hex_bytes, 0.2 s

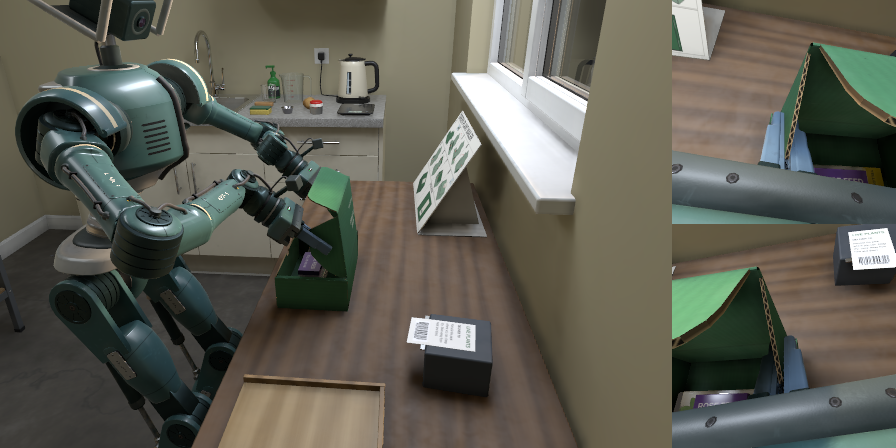R -31 466 920, 79 61 -2, -1 -2 -100, 3. L -2 466 1150, 76 62 -18, -24 1 -97, 2. Base. Camera 618, -1 41 91, 100 2 0

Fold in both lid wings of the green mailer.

7B47CE7EA70A8E38D7F2F7B48357E78F290072EFFF800800800
